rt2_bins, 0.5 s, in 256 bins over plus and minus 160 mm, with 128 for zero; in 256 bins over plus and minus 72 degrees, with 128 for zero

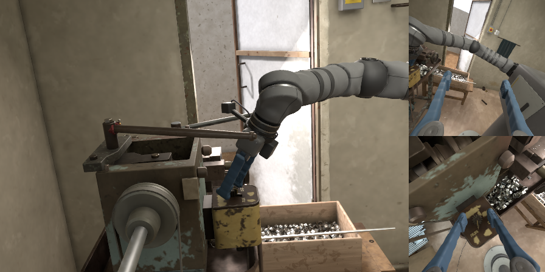R 734 -68 1076, 48 -17 -86, -34 -94 0, 52. L 334 119 1271, 4 -98 -18, -98 -7 18, 124. Camera 616 769 1450, 19 -94 -28, -98 -17 -9

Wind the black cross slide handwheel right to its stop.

0 106 65 125 174 119 134 149 128 128 128 128 128 128 0
